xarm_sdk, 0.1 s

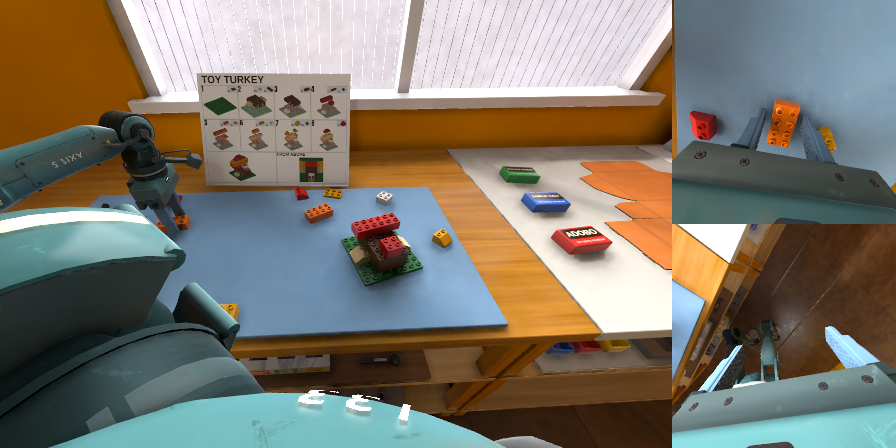R 359 -319 300, 0 0 -100, 0 -100 0, 110. L 222 622 31, -1 0 -100, -65 -76 0, 48. Base. Head 38 41. Camera 96 52 412, 59 46 -66, 61 -79 0
right.set_servo_cartesian([358.9, -319.1, 300.4, -180.0, 0.0, 0.0])
right.set_gripper_position(850)
left.set_servo_cartesian([222.5, 621.8, 30.6, 179.8, 0.4, -40.8])
left.set_gripper_position(373)
base.move(0.0, 0.0, 0.0)
head.move(37.8, 41.2)

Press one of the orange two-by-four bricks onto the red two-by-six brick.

right.set_servo_cartesian([358.9, -319.2, 300.3, -180.0, 0.0, 0.0])
left.set_servo_cartesian([222.4, 621.7, 29.0, 179.9, 0.3, -40.8])
base.move(0.1, -0.1, 0.0)
